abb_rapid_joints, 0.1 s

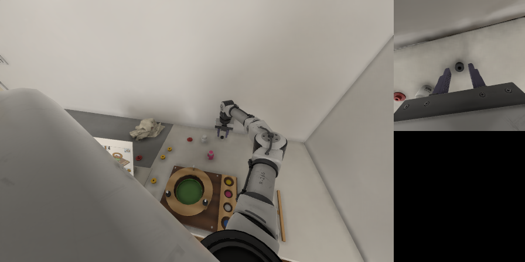R joints 0 89 -103 54 96 -79 28, 838 299 28, 0 -1 -100, 44 -90 1, 42. Torso joints 651. Base. Camera 236 51 648, 58 45 -68, 61 -79 0
MoveAbsJ [-0.1,88.8,-102.6,54.2,96.2,-79.3,28.0], vmax, fine, tool0;
g_MoveTo 41.8;
Set_torso [650.7];
Set_base [0.0,0.0,0.0];

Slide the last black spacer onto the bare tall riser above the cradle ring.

MoveAbsJ [-0.4,87.9,-102.8,53.6,95.5,-78.6,27.8], vmax, fine, tool0;
Set_base [-0.3,0.0,0.0];
